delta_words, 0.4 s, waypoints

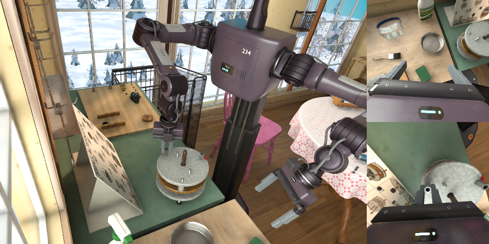R 6 676 764, 0 100 0, 100 0 2, 16. L 302 577 456, -56 83 -8, -13 0 99, 110. Base. Camera 836, 6 57 82, 99 -11 0

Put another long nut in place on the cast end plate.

R left 1 near 1 cw 17 open 10 L right 0 B500500500
